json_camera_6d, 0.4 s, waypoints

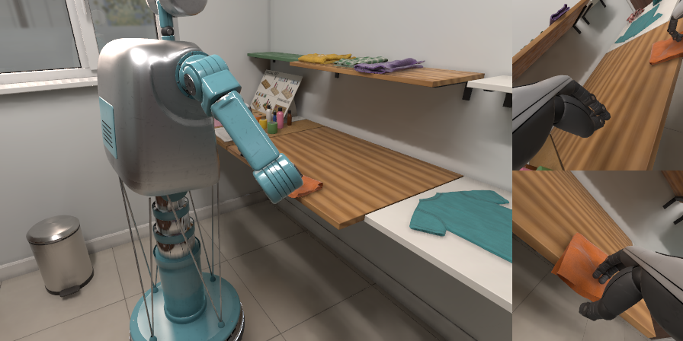R 107 60 1137, 18 89 43, 89 -33 32, 48, tips 15 15 125, 21 78 125, 4 78 125. L -41 -190 1402, 28 88 37, -96 22 20, 0, tips 13 -46 121, 24 -48 125, 3 -50 127. Base. Camera 1328, -2 -91 -41
{"right": {"position": [0.107, 0.060, 1.137], "rotation": [-0.428, -0.320, 0.845, 0.886, -0.331, 0.323], "gripper": 0.048, "thumb": [0.015, 0.015, 0.125], "index": [0.021, 0.078, 0.125], "middle": [0.004, 0.078, 0.125]}, "left": {"position": [-0.041, -0.190, 1.402], "rotation": [-0.093, 0.412, -0.906, -0.955, 0.219, 0.198], "gripper": 0.000, "thumb": [0.013, -0.046, 0.121], "index": [0.024, -0.048, 0.125], "middle": [0.003, -0.050, 0.127]}, "base": [0.000, 0.000, 0.000]}

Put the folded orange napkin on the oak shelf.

{"right": {"position": [0.114, 0.073, 1.143], "rotation": [-0.489, -0.314, 0.814, 0.680, -0.721, 0.131], "gripper": 0.048, "thumb": [0.015, 0.015, 0.125], "index": [0.021, 0.078, 0.125], "middle": [0.004, 0.079, 0.125]}, "left": {"position": [-0.041, -0.190, 1.402], "rotation": [-0.093, 0.413, -0.906, -0.955, 0.219, 0.198], "gripper": 0.000, "thumb": [0.009, -0.044, 0.121], "index": [0.024, -0.047, 0.124], "middle": [0.003, -0.050, 0.126]}, "base": [0.000, 0.000, 0.000]}
